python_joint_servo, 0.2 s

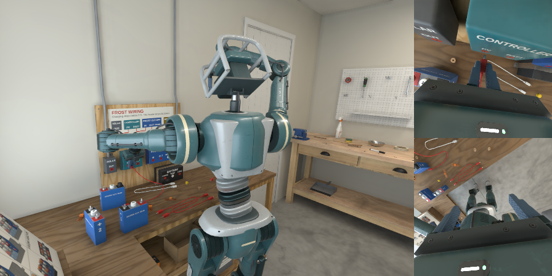R joints 159 21 -114 80 -30 108 -126, 337 -103 638, 0 0 -100, 0 -100 0, 110. L joints 80 48 -92 81 61 -62 58, 621 331 186, 46 13 -88, 29 -96 1, 13. Torso joints 492. Base. Camera -692 454 654, 88 -42 -22, -42 -91 3
right.servo_j([2.768, 0.374, -1.996, 1.403, -0.518, 1.876, -2.192])
right.gripper.move(0.110)
left.servo_j([1.390, 0.841, -1.608, 1.405, 1.059, -1.079, 1.021])
left.gripper.move(0.013)
torso.move(0.492)
base.move(0.000, 0.000, 0.000)

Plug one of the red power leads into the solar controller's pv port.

left.servo_j([1.388, 0.815, -1.599, 1.341, 1.076, -1.067, 0.979])
left.gripper.move(0.000)
